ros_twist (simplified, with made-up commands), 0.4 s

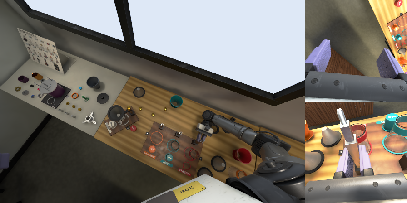R 146 -333 130, -68 66 -32, 70 72 0, 15. L 313 410 622, 0 0 -100, 0 -100 0, 94. Base. Head -20 69. Camera 212 -19 962, 34 -12 -93, -34 -94 0

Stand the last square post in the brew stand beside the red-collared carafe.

right_twist: {linear: {x: 0.001, y: 0.001, z: -0.060}, angular: {x: 0.00, y: 0.00, z: 0.00}}
right_gripper: {position: 0.000}
left_twist: {linear: {x: 0.000, y: 0.000, z: 0.000}, angular: {x: 0.00, y: 0.00, z: 0.00}}
left_gripper: {position: 0.094}
cmd_vel: {linear: {x: 0.000, y: 0.000}, angular: {z: 0.000}}
head: {pan: 0.00, tilt: 0.00}
